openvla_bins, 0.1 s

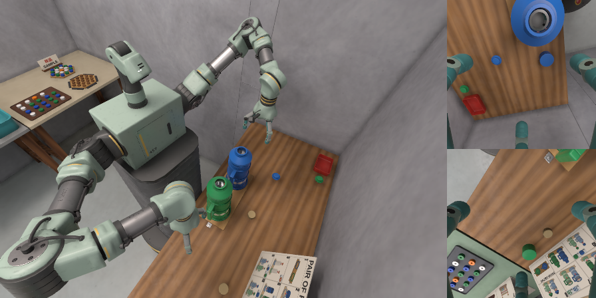R -125 277 707, -4 62 78, 94 29 -18, 126, tips 0 -71 146, 61 35 147, -61 36 147. L 161 -84 881, -4 62 78, -97 -21 12, 120, tips 0 68 147, 59 -34 147, -59 -34 147. Base. Camera 1025, 4 -63 -78

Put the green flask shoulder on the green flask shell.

127 128 128 128 128 128 227 128 128 128 128 128 128 128 128 128 127 128 128 128 128 128 216 128 128 128 128 128 128 128 128 128 126 114 122
